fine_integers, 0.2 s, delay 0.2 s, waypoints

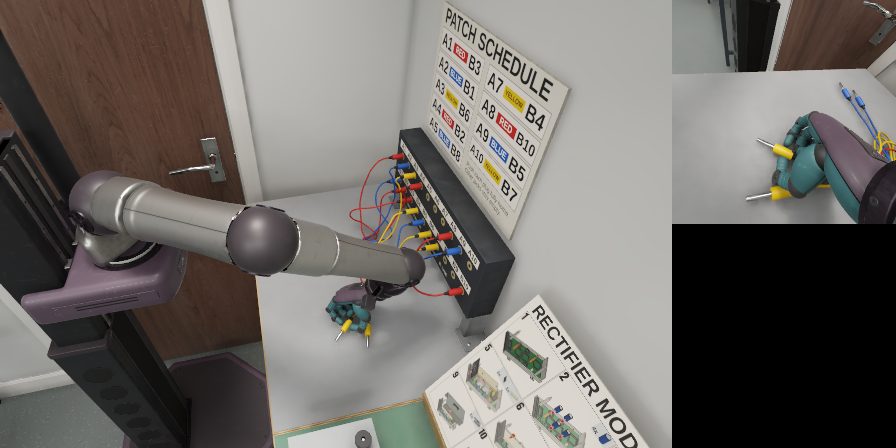R 475 -124 -3, -13 -25 -96, -71 70 -9, 8, tips 17 30 106, 18 63 107, 7 44 75, -10 40 66, -21 39 60. Base. Camera 346 -642 836, 15 71 -69, 98 -22 -1
47514,-12441,-316,11052,-26913,2751,801,1732,3047,10599,1801,6326,10727,653,4371,7452,-973,3971,6567,-2124,3919,5955,0,0,0

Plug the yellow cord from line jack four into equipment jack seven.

47509,-12448,-378,11060,-26941,2772,0,1732,3604,10681,1800,5602,10797,652,4379,7470,-978,4061,6524,-2101,3942,6011,-5,-4,-6
